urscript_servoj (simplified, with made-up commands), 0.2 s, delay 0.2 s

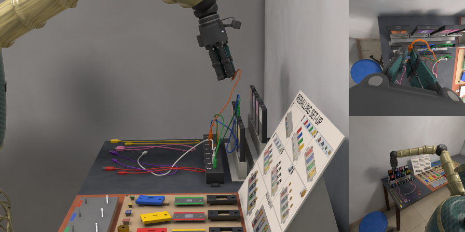R joints 125 41 56 95 -82 -76 82, 841 -272 241, 25 -17 -95, -56 -83 0, 10. Torso joints 565. Base. Camera 284 -1889 521, 23 94 -23, 97 -24 -3
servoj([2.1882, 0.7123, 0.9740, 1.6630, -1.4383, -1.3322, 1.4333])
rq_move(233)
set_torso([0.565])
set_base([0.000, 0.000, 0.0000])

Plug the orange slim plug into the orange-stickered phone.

servoj([2.1977, 0.7310, 0.9481, 1.7514, -1.7052, -1.1850, 1.3951])
rq_move(241)
set_torso([0.566])
